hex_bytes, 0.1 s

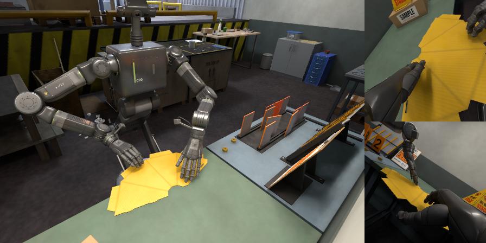R -196 660 689, 50 83 -26, 66 -56 -50, 62, tips 70 16 113, 21 90 125, 4 96 125, -12 96 122, -28 96 106. L 47 660 695, -8 98 20, 19 -18 97, 31, tips 55 -104 74, 27 -143 97, 5 -156 98, -17 -145 97, -39 -121 88. Base. Camera 1487, 2 53 85, 100 -3 0

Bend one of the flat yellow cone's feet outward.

7B083D7B281E7E67DC6537D77FF8027FE7C78027FF7C37FE8027CB8028047DB80F800800800800800800D6880080080080080080080380E810800800800800800800800800800
